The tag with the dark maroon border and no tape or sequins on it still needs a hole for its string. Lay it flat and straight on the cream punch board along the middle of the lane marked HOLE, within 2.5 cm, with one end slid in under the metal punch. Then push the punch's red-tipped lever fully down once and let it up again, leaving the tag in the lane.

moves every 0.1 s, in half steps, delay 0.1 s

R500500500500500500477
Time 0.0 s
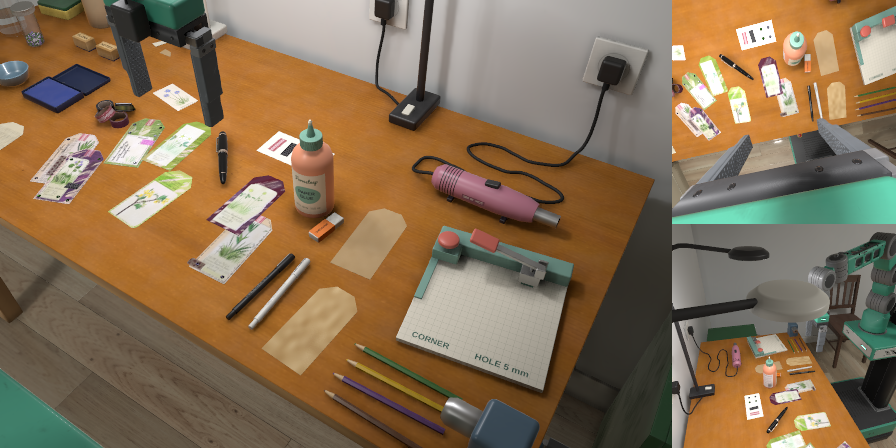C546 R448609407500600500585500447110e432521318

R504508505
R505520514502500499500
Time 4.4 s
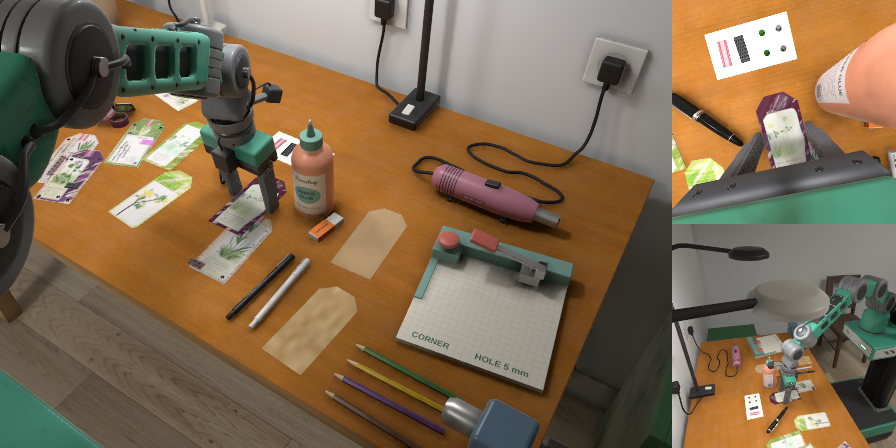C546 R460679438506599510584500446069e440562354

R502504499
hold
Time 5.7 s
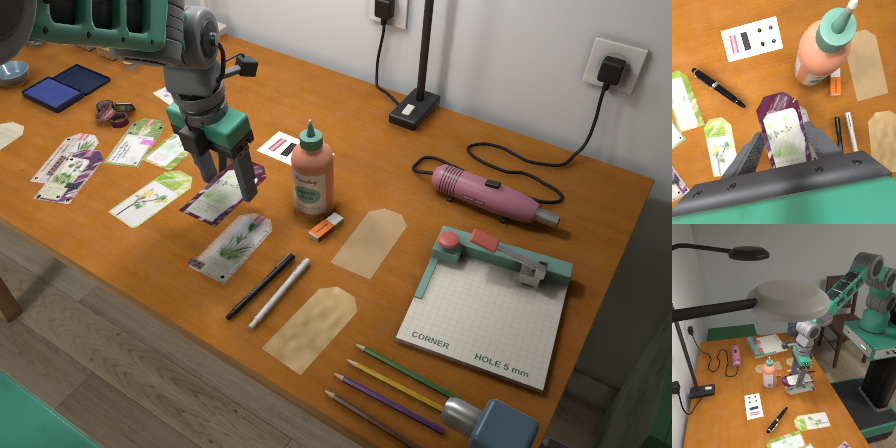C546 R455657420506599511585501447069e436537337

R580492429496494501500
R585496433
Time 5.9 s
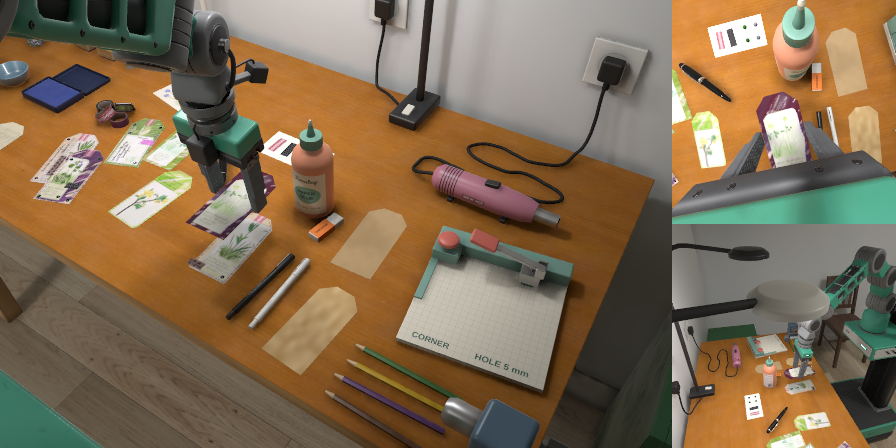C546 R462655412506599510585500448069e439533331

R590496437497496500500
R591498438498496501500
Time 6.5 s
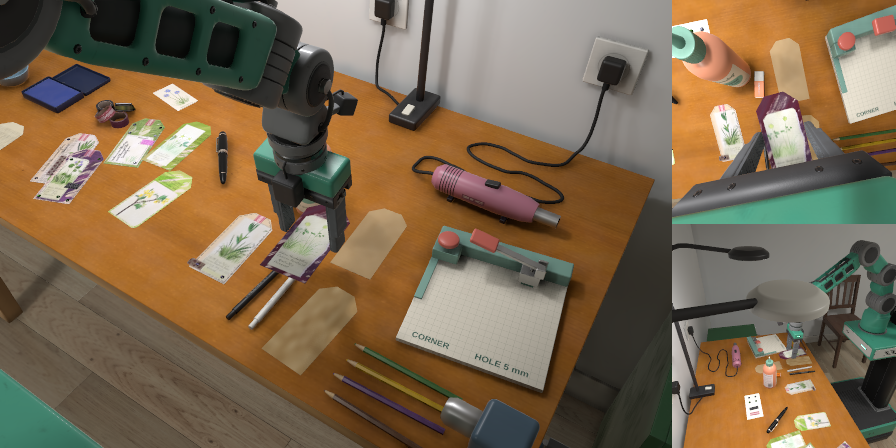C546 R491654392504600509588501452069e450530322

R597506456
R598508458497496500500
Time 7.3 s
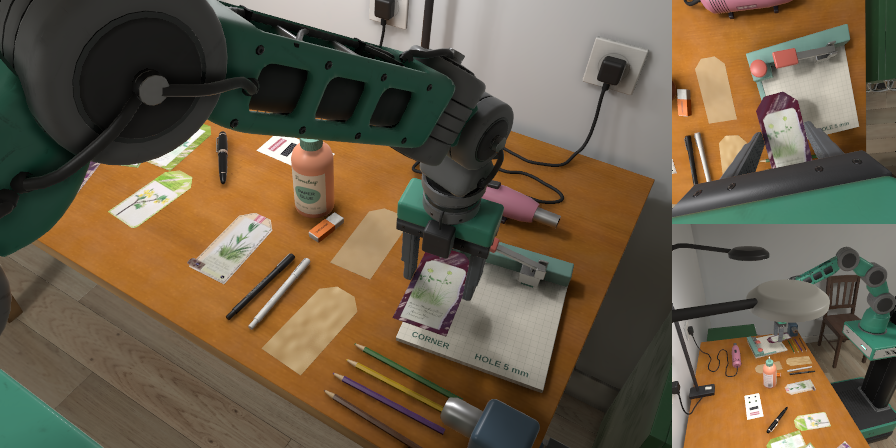C546 R534658374502600507591501458069e471540320

R589516472
R575524477499498498500
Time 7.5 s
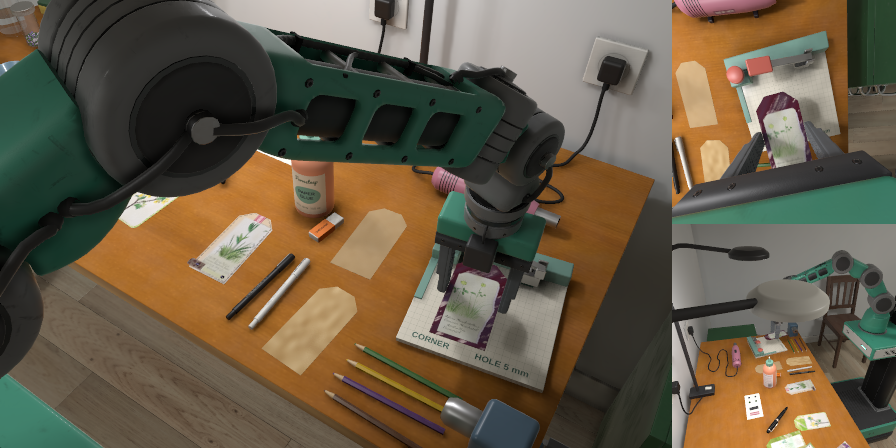C546 R544659370502600506591501459069e477545319

R556538489
R537548500
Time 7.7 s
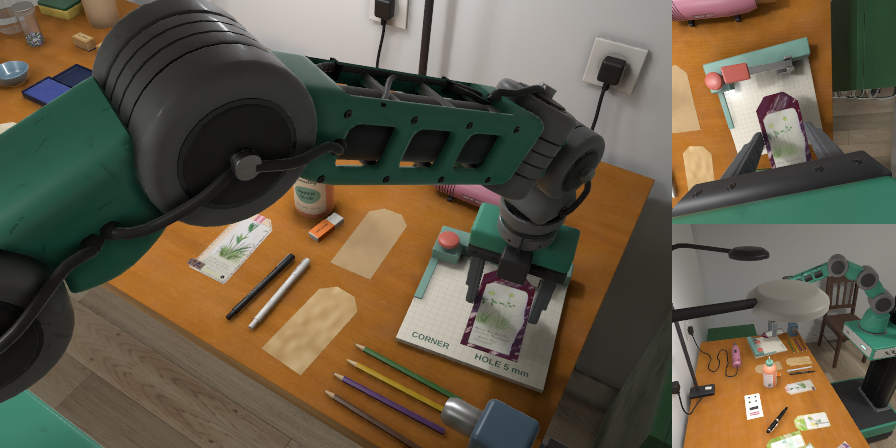C546 R553661368502600506592501460069e482551319

R520544507
R509534508
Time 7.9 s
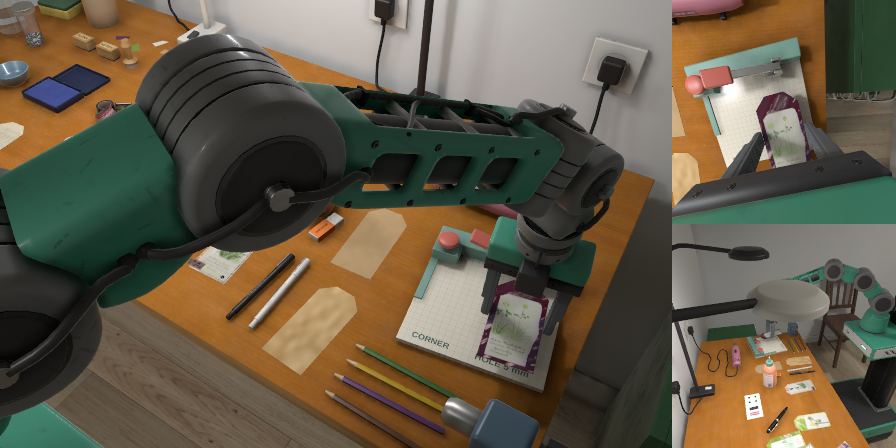C546 R557667367502600506592501460069e486556320

R504520505
hold
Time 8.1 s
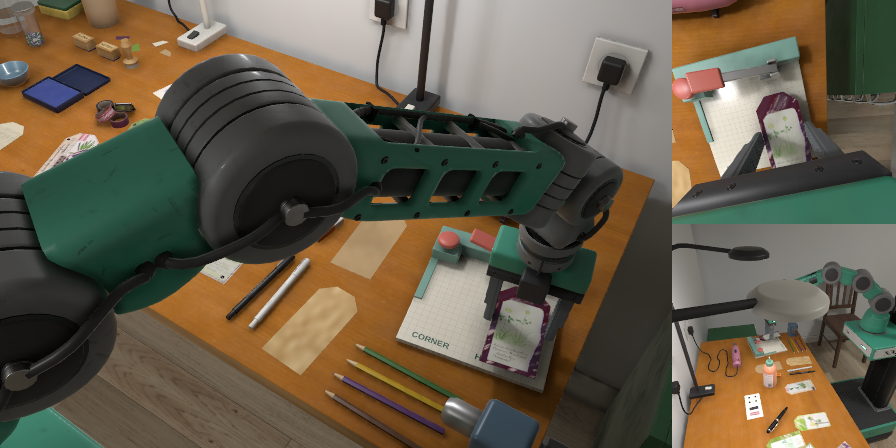C546 R558670368502600506592500460069e487559321

hold
hold
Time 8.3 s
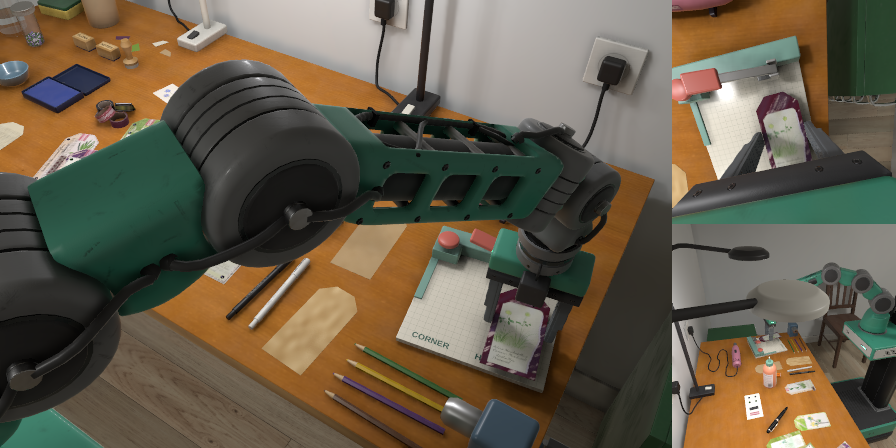C546 R559672369503600506592500460069e487560321

R498508504
R498516507
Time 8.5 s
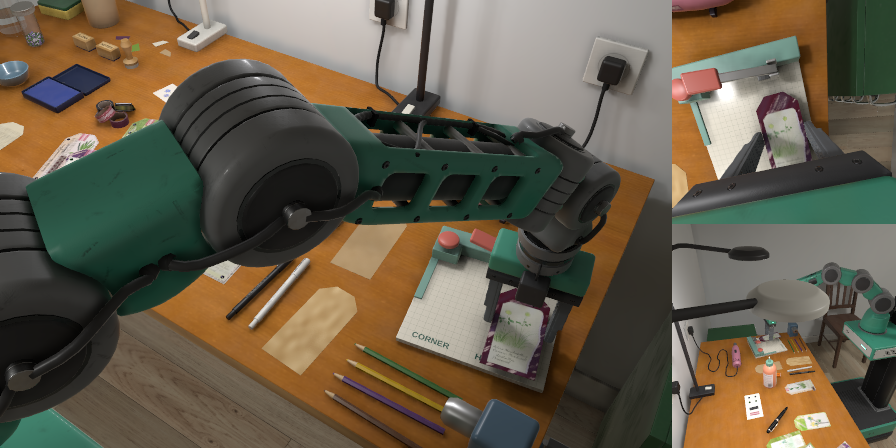C546 R558671369503600506592500460069e487560321

R499518513500502500500
R503514515
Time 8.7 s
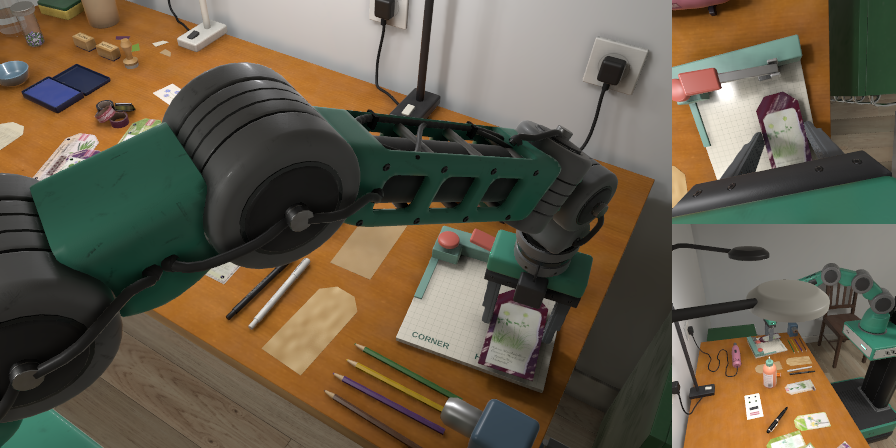C546 R558673369502600506592500460069e487561321

R505510516
R506506518
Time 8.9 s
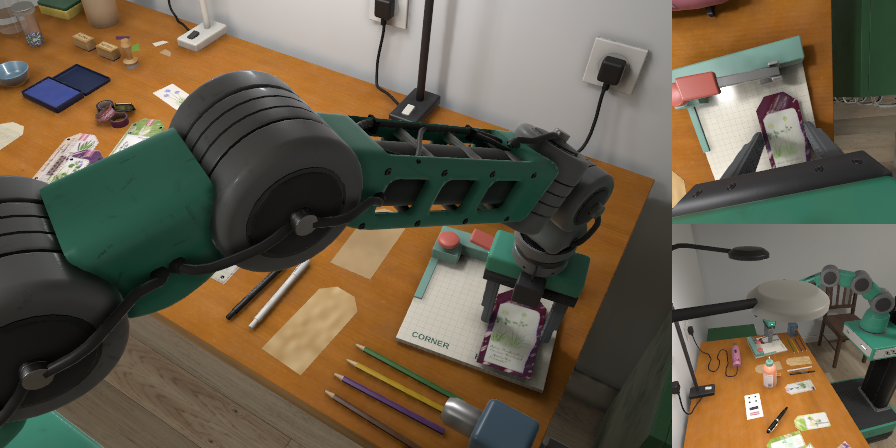C546 R559675371503600506591500459069e488563322

R509502518
R509502518
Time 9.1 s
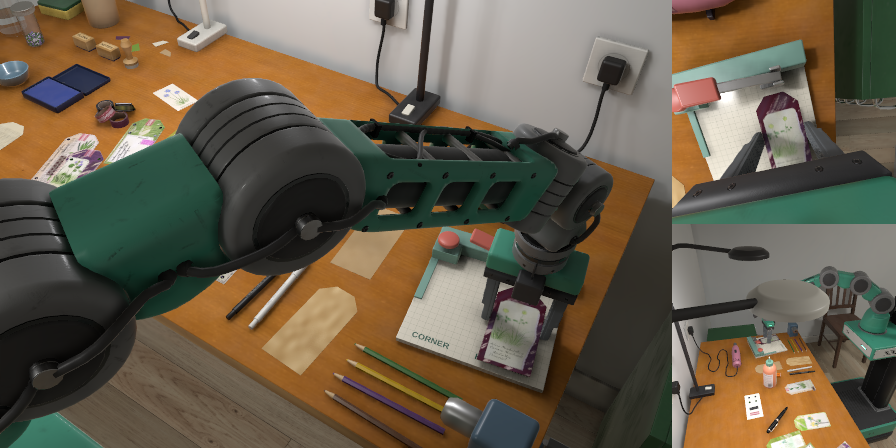C546 R559675373503600506591500459069e488565323

R507500517
R507500517
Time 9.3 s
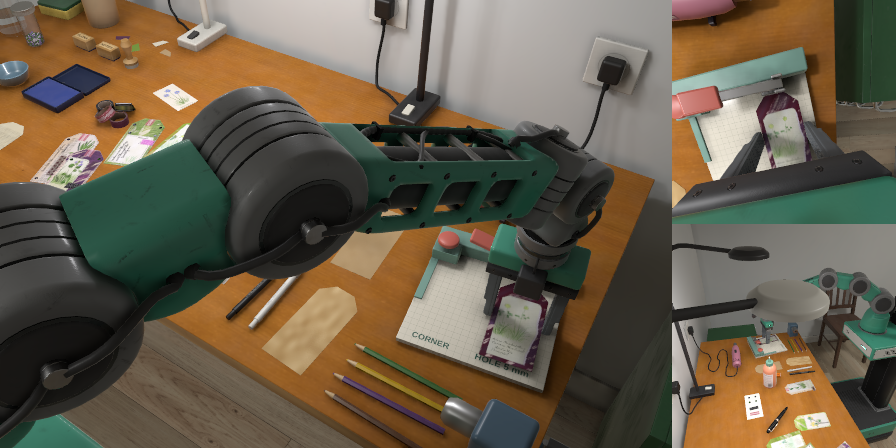C546 R560676375503600506591500459069e489567324

R507500517
R506502515
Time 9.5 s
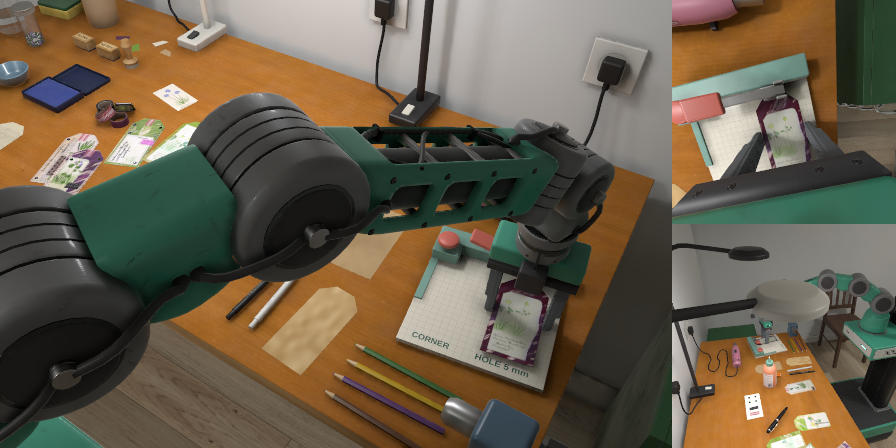C546 R561676377503600506591500459069e489569325

hold
hold
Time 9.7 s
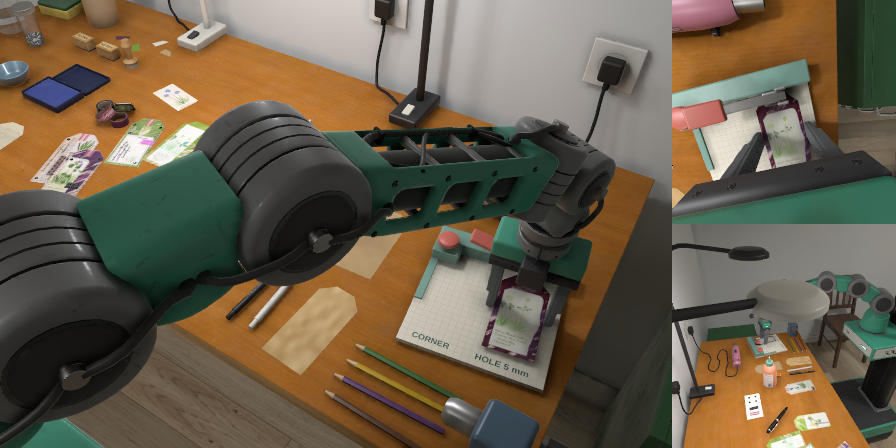C546 R561676378502600506591500459069e489571326

hold
hold
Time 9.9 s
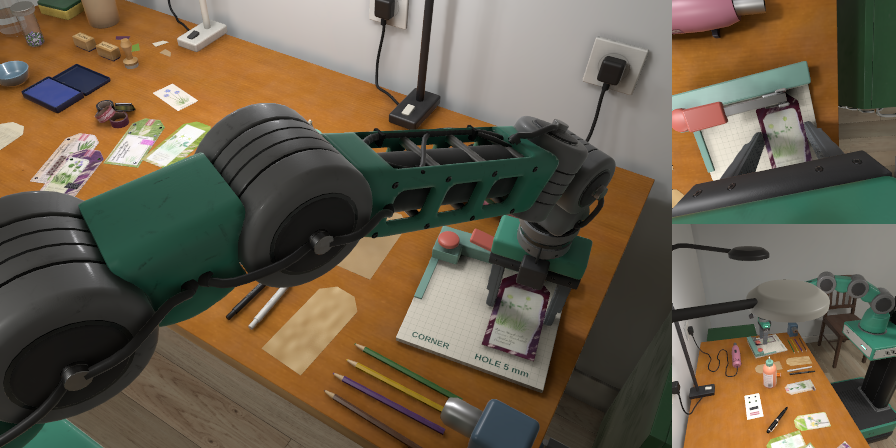C546 R562676378503600506591500459069e489571326

R500500500500500500514
hold
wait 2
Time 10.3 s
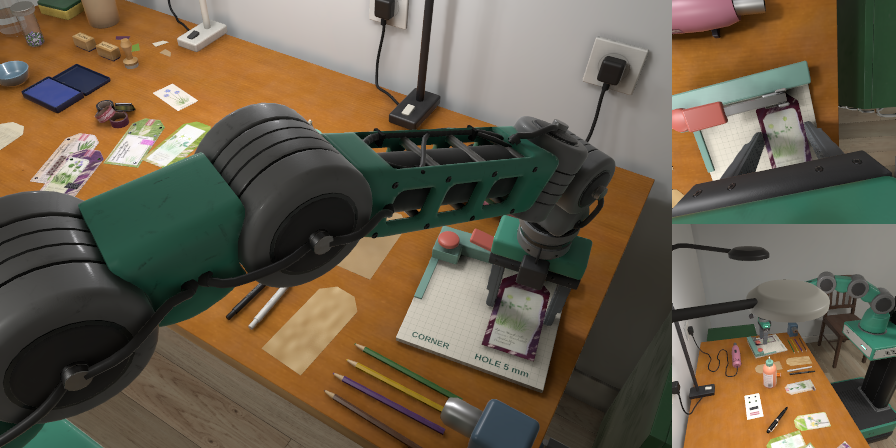C546 R562676378503600506591500459070e489571326

hold
hold
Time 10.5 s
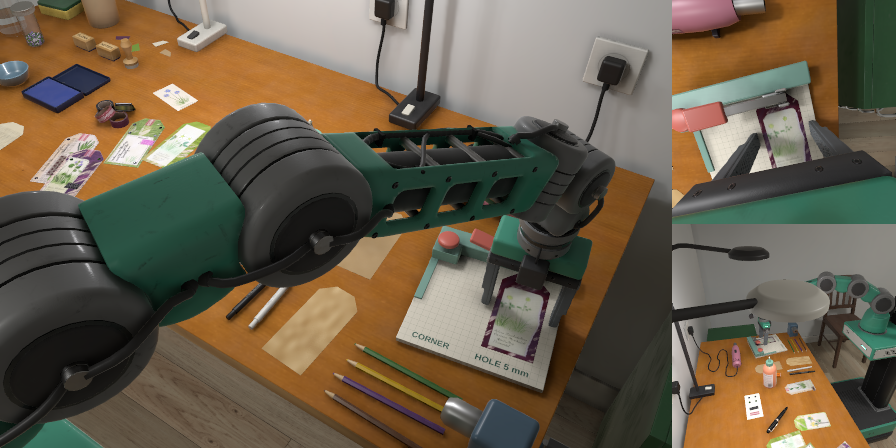C546 R562676378503600506591500459083e489571326

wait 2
R500484500500500500460
R499464498500500500460
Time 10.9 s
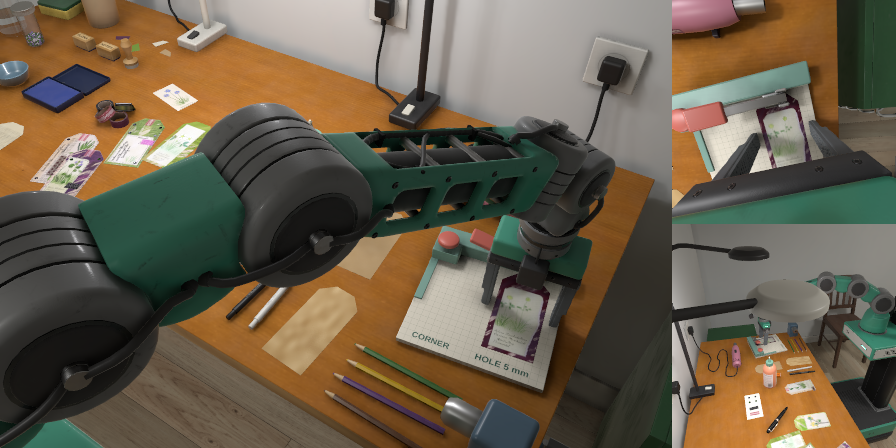C546 R561676378503600506591500459083e489571326

R496440498500500500460
R492424499
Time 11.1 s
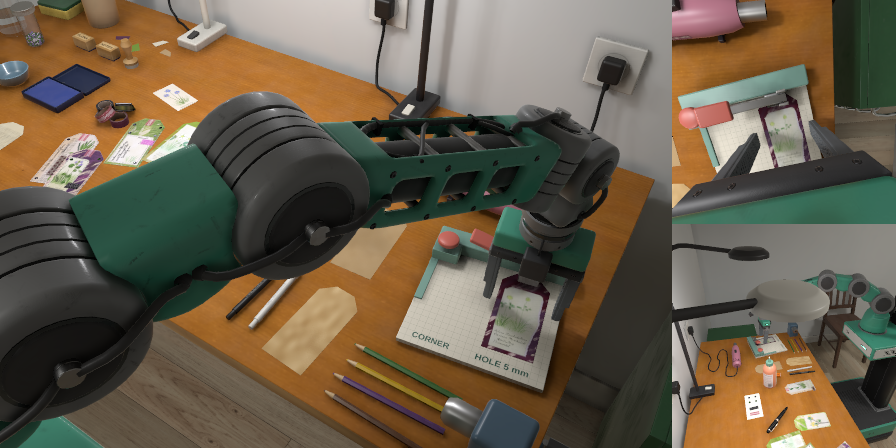C546 R561671378503600506591500459081e489569325

R485412511500500500460
R477414529500498500460
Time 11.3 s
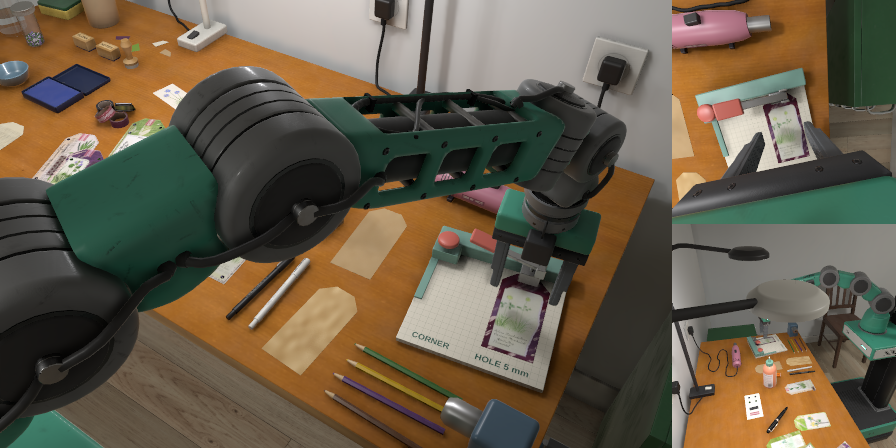C546 R561662378503600506591500459063e487563324

R466446562501498502460
R463480584501500502460
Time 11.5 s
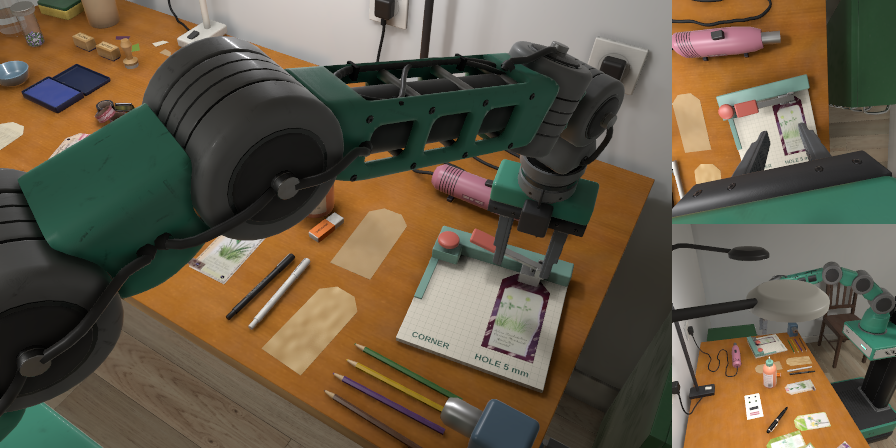C546 R558653383504600507592499460045e485558325

R461504586500500500460
R467508574500500500460
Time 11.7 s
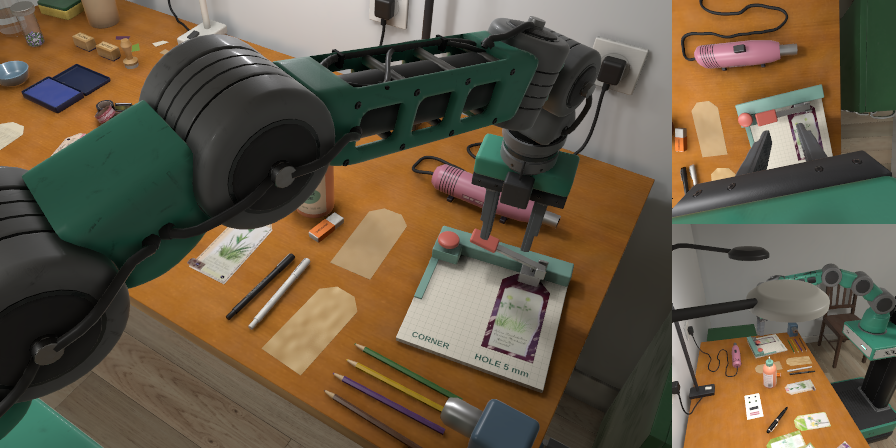C546 R553652392503600507592500460043e483560328

R478516548501500502460
R491522524503498500460
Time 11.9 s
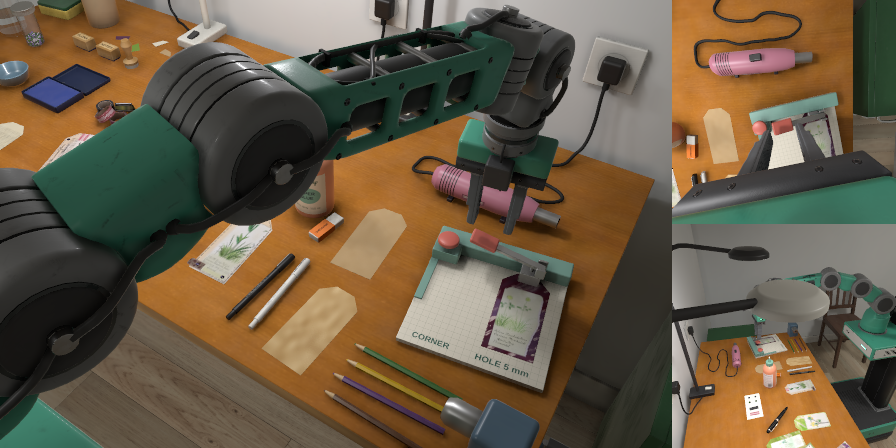C546 R550653400503600507592500460035e482563333

R498516507
R500504503500500500500
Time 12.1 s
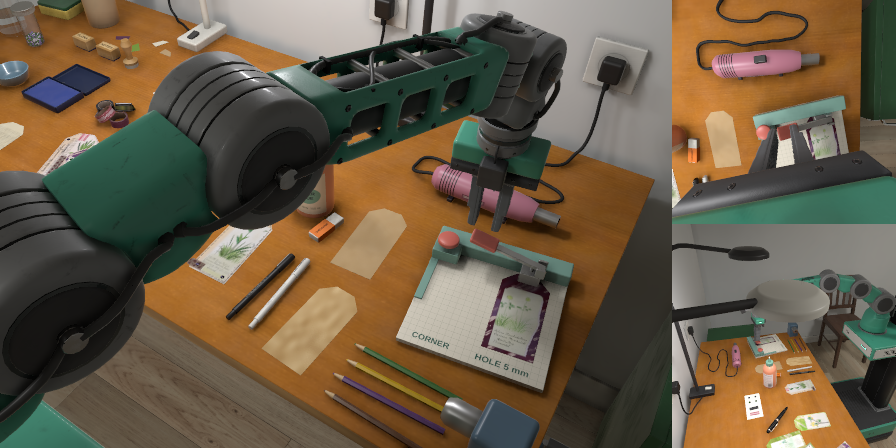C546 R549656401503600507592500461017e482566334

hold
R500500500
